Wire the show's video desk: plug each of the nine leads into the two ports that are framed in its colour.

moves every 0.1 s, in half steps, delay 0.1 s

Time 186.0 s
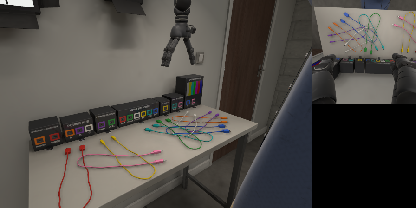C519 R529518468500600499417500445152t500408677i515590678m485590678e637412453

R500498497
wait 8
Rt500501500i500499500m500499500
Rt500509500i500491500m500491500
Rt500512500i500488500m500488500
Rt500511499i500489499m500489499
Rt500508499i500490499m500490499
Rt500506500i500489500m500489500
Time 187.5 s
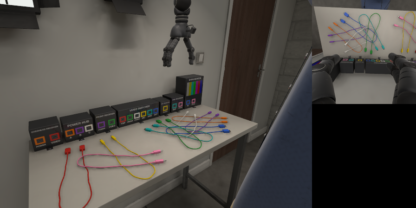C519 R529518468500600499417500445135t500420677i515578678m485578678e637412453

Rt500506500i500488500m500488500
Rt500506500i500488500m500488500
Rt500507500i500488500m500488500
Rt500508500i500488500m500488500
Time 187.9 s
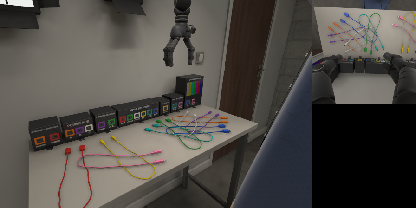C519 R529518468500600499417500445112t500429677i515563678m485563678e637412453

Rt500509500i500488500m500488500
Rt500509500i500488496m500488496
Rt500509500i500488491m500488491
Rt500510500i500487484m500487484
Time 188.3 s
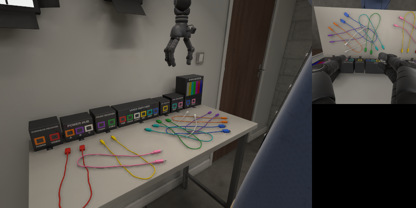C519 R529518468500600499417500445087t500439677i515548677m485548677e637412453

Rt500510500i500488487m500488487
Rt500511494i500489492m500489492
Rt500512488i500490497m500490497
Rt500512484i500494499m500494499
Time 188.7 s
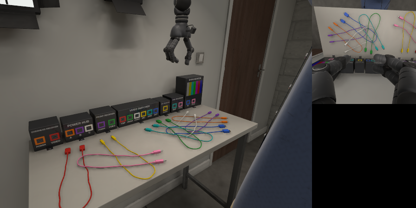C519 R529518468500600499417500445057t500452675i515532661m485532661e637412453

Rt500512488i500496500m500496500
Rt500509494
Rt500507498
Rt500505500
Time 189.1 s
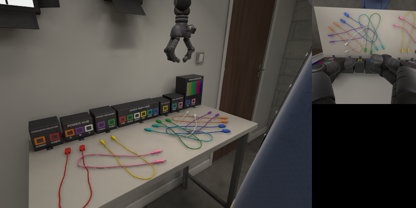C519 R529518468500600499417500445035t500468659i515525660m485525660e637412453

Rt500505500
hold
hold
hold
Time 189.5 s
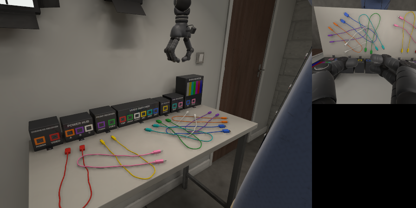C519 R529518468500600499417500445028t500474659i515525660m485525660e637412453

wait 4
R499494494
R498494493
hold
hold
hold
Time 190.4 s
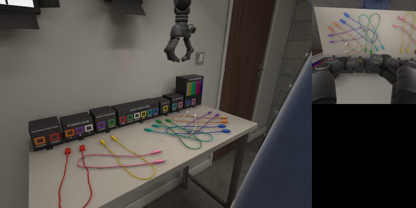C519 R529518468500600499417500445028t500474659i515525660m485525660e637412452

B499504500
B497514502
R498496493 B495529503
B492543504
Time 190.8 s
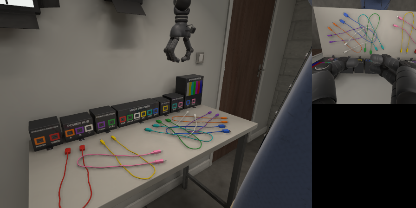C519 R528518467500600499417499445028t500474659i515525660m485525660e635412451

B490552505
B489557506
B490557506
B491552506
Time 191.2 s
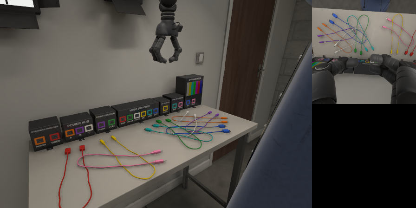C519 R509518450501600500418500443028t500474659i515525660m485525660e617411437

B492541505
B494527503
B498512501
hold
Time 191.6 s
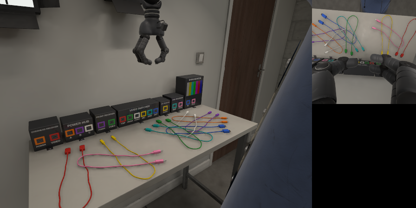C519 R494518436501600500418500442028t500474659i515525660m485525660e604412425

hold
hold
hold
hold
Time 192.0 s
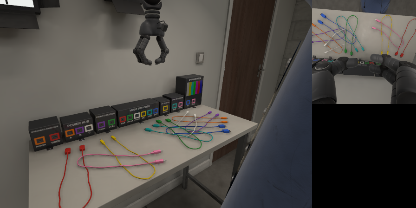C519 R495518437500600499418500442028t500474659i515525660m485525660e603412424

hold
hold
hold
R502520501502494501500
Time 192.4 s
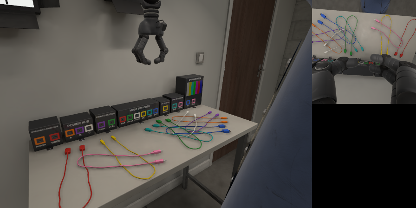C519 R494518436500600499418500442028t500474659i515525660m485525660e603412424

R502548507502488501500
R506582518503480502500e503540532
R509608525505474504500e505550539
R509624527506470505500e505562545
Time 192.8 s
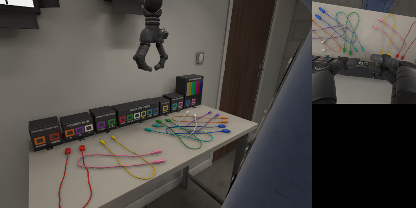C519 R495528439500600500423500436028t500474659i515525660m485525660e603416428

R511630529506468505500e506568548
R511630529505468507500e507570546
R512630530505468507500e507574546
R511628531505468507500e507576543
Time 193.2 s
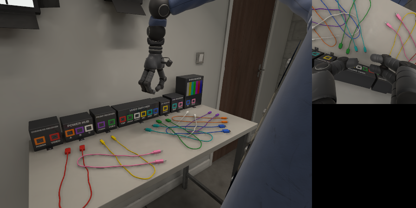C519 R497555446496600503440500420028t500474659i515525660m485525660e603428437

R513626535505468507500
R513608538503472505500e525602550
R512584540503478505500e539620551
R512558537502484504500e542610541
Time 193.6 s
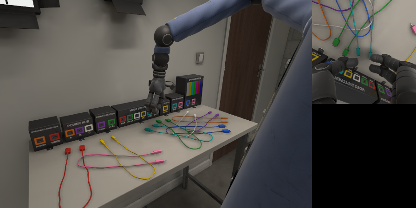C519 R499581453492600504459500409028t500474659i515525660m485525660e604445446

R512536527502490501500e533580526
R505514514
hold
R498496496
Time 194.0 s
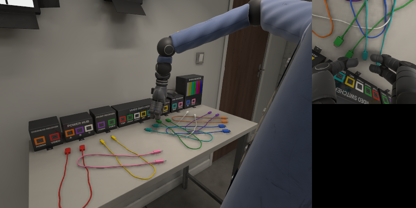C519 R502590460490599503466500406028t500474659i515525660m485525660e610462452

hold
R501500498500498500500
R501508496500494500500
R501518493500488500500
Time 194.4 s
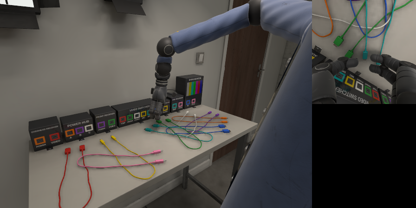C519 R502590460490599503467500406028t500474659i515525660m485525660e610462452

R500526490502482501500
R497528490502480501500
R500530490500482500500
R500530490500484500500
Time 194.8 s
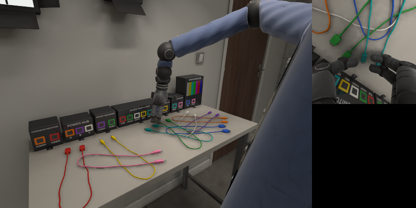C519 R502596458490599503478500402028t500474659i515525660m485525660e609464453

R501528493500490500500
R500522497
R500518497
R500514497
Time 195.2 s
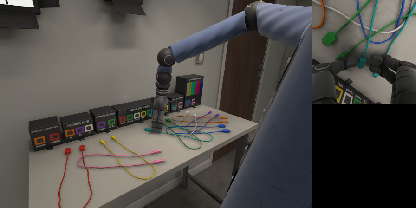C519 R502602457490599501486500401028t500474659i515525660m485525660e608468454

R500506497
hold
hold
hold
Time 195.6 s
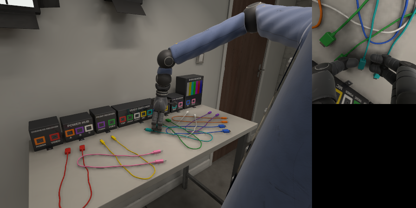C519 R502604458490599503485501401027t500475658i515525660m485525660e607469454

R501500496497496500500e503500500
R502496494497494500500t500503501i500496500m500496500
R501496493497494500500t500501500i500498499m500498499e509510502
R499498492499492502500t500505497i500494497m500494497e512520504
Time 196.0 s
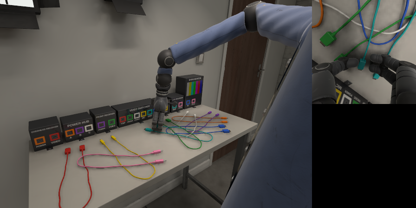C519 R502603457490599502488501401024t500476659i515523660m485523660e607468454

R497500490500490500500t500510495i500491496m500491496e508526506
R499502492500490500500t500513494i500489496m500489496e508526506
R498500493500490500500e502520504
R498500493500490500500t500494504i500506504m500504503
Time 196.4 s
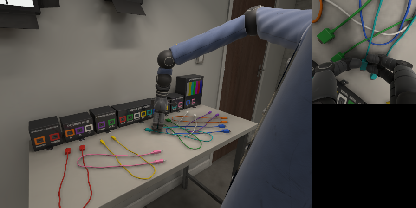C519 R502604456489599501495501400010t500483655i515514657m485517658e609472455

R497500490500490500500t500493504i500508504m500505503
R499500492500490500500t500492504m500506503
R499502494t500498501i500503501m500502501
R498506496500496500500
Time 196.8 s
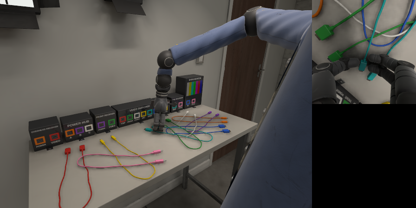C519 R501605455489599500502500400022t500477659i515520660m485522661e609472455

R498506496m500499499
Rt500501500
Rt500506500i500497502m500494500
Rt500505500m500495500
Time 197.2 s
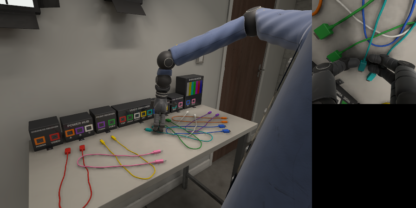C519 R501605455490599500503500400019t500478658i515519658m485521660e608473455

Rt500504500i500497502m500495500
Rt500498500i500497501
Rm500500499
Ri500497501
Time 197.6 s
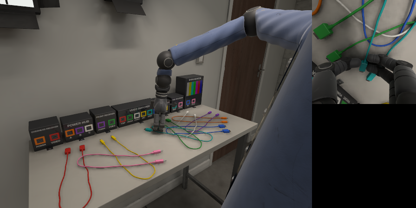C519 R501605454490599500503500400012t500481658i515516658m485516661e608473455

Ri500497502
hold
Ri500497502
hold
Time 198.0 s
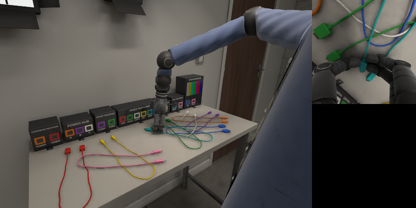C519 R501605454490599500503500400012t500480658i515513658m485517660e608473455

Ri500497501
Ri500497501
hold
Rt500506498i500498500m500496499
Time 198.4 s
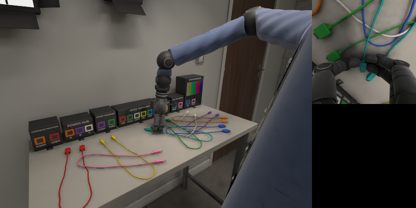C519 R501605454490599500503500400012t500480658i515511658m485517660e608473455

Rt500511495i500495497m500492496
Rt500515492i500491495m500489494
Rm500489495
hold
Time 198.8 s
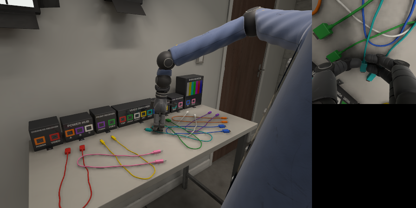C519 R501605455490599500503500400008t500483657i515511657m485516659e608473455

hold
R501490498i500490497
R501476498
R500458497t500512494i500491496
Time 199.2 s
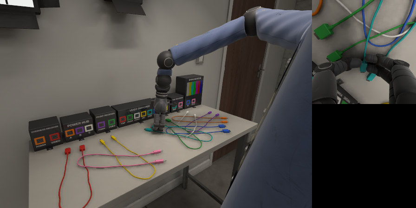C519 R501604455489599500503500400008t500483657i515511659m485516659e609473455

R500448497t500509496i500493497m500492497
R500452497e508476493
R500462497m500491496e502480494
R498478496
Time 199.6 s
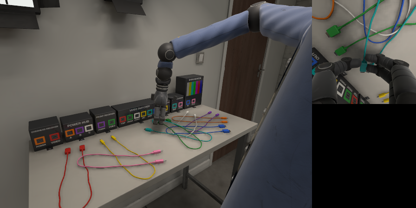C519 R501595455489599500503500400008t500483658i515511659m485516660e611468453

hold
hold
hold
R487488485500494500500
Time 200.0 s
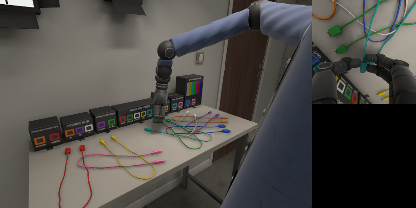C519 R501594455489599500503500400008t500483658i515511659m485516660e611466453

R471480469500488500500
R445484444501478498500
R426496426501470498500e418490501
R422514424500470500500e410498501
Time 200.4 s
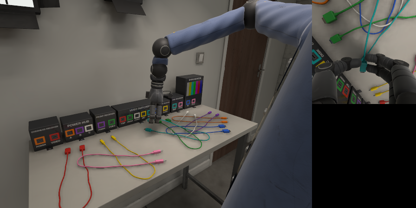C519 R493591447490599499515500401008t500483658i515511659m485516660e605465453

R435528434498474499500t500510495i500492496
R462544460500484500500t500511495
R488552483499494502500t500510495
R502546497t500511495
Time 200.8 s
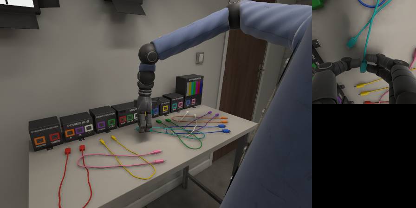C519 R482599436491600497530500405008t500483658i515511659m485516660e588466453

R503530500t500510495
R498512499t500506497i500497498m500495497
Rt500498499i500506500m500502499
Rt500492501i500512501m500507500
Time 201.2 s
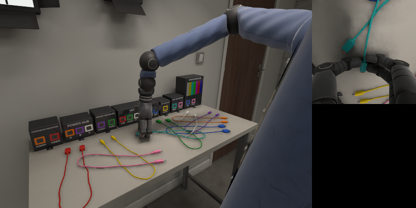C519 R482605436490599496530500405009t500483658i515512659m485516660e587471454

R500498497t500492502i500512501m500508500
Rt500494501i500510501
Ri500507501m500503500
Ri500505501
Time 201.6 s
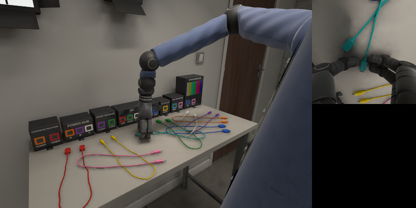C519 R482605436490599496530500405026t500475659i515523659m485524660e587471454

R500496497i500504501
R500486497e500490497
R500474497t500501500
R500462497i500499500
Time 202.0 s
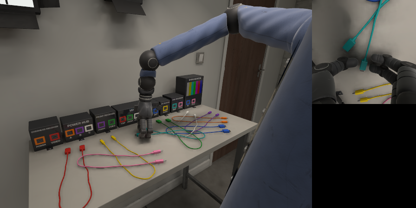C519 R482603436490599497530500405029t500474659i515527660m485525660e587470454

R500456497i500497500
R500462497
R500474497
R500486497
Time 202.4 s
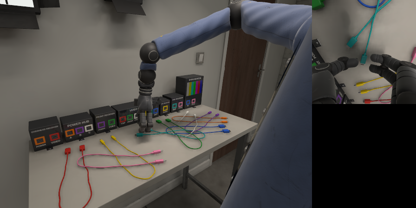C519 R482596436490599497530500405027t500475659i515525660m485525660e589465453

hold
hold
hold
R498504496500506500500
R497512495500514500500
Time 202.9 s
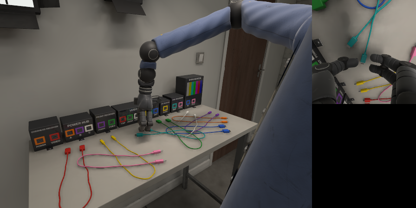C519 R482595436490599497530500404027t500475659i515524660m485525660e589465453

R494520495503518500500
R494524495503518500500
R497530495500514500500
R498534496500510500500e491524505
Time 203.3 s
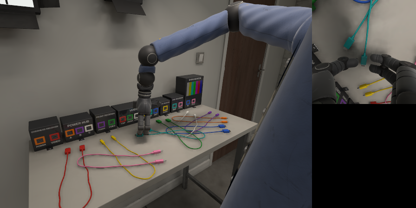C519 R481600435490599499518500402027t500475659i515524660m485525660e587468454

R500528497e492518504
R500520497e495518503
Re500512503
hold
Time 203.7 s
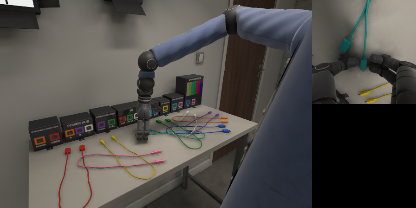C519 R481605435490600499515500401027t500475659i515523658m485525660e585471454

R500504500t500504500i500497502m500495500
hold
Ri500497502m500495500
Rt500503500i500497502m500495500
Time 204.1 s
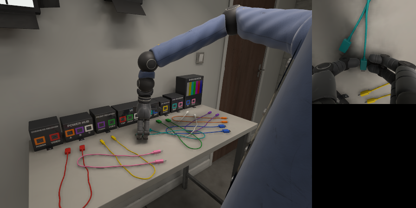C519 R481605435490600499515500401020t500478658i515520658m485521660e585471454

Ri500497502m500495500
Rt500503500i500497502m500495500
Rt500498500i500497502m500499500
Ri500497502m500501500
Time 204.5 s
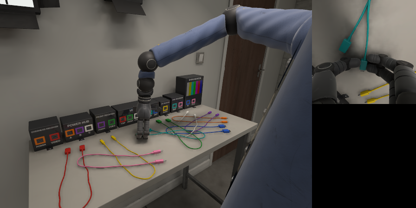C519 R481605435490600499515500401013t500481658i515516658m485516661e585471454

Ri500497502
Ri500497502
Ri500497502
Ri500497502
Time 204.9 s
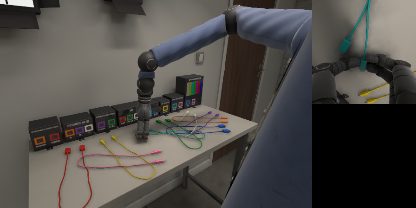C519 R481605435490600499515500401014t500478658i515512658m485517660e585471454

Ri500497502
Ri500497502
Ri500497502
Rt500504500i500500501m500498499
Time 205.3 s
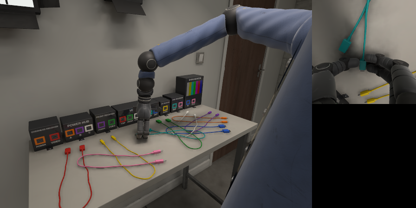C519 R481605435490600499515500401013t500478658i515509659m485517660e585471454

Rt500509497i500497499m500493497
Rt500514494i500493496m500489495
Rt500515492i500490495m500488494
hold
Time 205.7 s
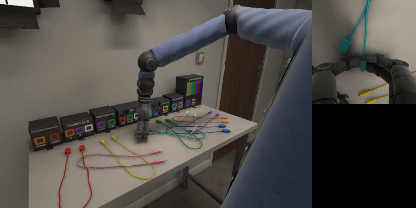C519 R481605435490600499515500401008t500481658i515509658m485515660e585471454

hold
R500490497
R500476497
R500458497
R500448497
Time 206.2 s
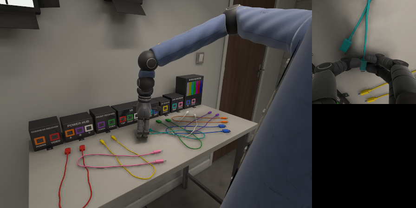C519 R481603435490600499515500401008t500482658i515509659m485515660e586470454

R500452497e508474493
R500460497
R500478497
hold
